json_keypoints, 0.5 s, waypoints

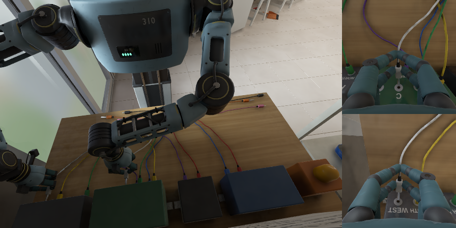R 389 -433 45, 0 0 -100, -6 100 0, 0, tips 19 -1 131, 19 8 132, -19 12 130, -19 -11 130. L 387 -120 102, 0 0 -100, 1 100 0, 0, tips 18 1 131, 19 -8 132, -19 -13 130, -19 10 130. Base. Camera 591 41 674, -59 5 -81, 13 99 -4
{"right": {"points": [389.8, -432.7, 165.5, 389.9, -442.6, 45.5, 388.7, -422.6, 45.5], "thumb": [19.2, -1.5, 130.8], "index": [18.6, 7.6, 131.7], "middle": [-18.6, 12.0, 130.0], "ring": [-18.6, -11.3, 129.9]}, "left": {"points": [387.7, -120.2, 221.7, 387.3, -109.9, 101.7, 387.0, -129.9, 101.7], "thumb": [18.2, 1.5, 131.1], "index": [18.6, -7.6, 131.5], "middle": [-18.6, -12.8, 130.1], "ring": [-18.6, 10.5, 130.0]}, "base": [0.0, 0.0, 0.000]}

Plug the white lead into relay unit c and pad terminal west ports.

{"right": {"points": [411.9, -432.8, 166.9, 412.7, -442.5, 46.9, 411.3, -422.6, 46.9], "thumb": [19.0, 25.6, 111.5], "index": [18.6, -32.5, 99.7], "middle": [-18.6, -24.7, 104.3], "ring": [-18.6, 24.6, 104.0]}, "left": {"points": [410.3, -120.0, 222.5, 410.1, -109.9, 102.6, 409.8, -129.9, 102.5], "thumb": [18.4, -25.7, 111.4], "index": [18.6, 31.8, 99.8], "middle": [-18.6, 23.4, 104.4], "ring": [-18.6, -24.8, 104.4]}, "base": [-0.1, -0.1, 0.000]}
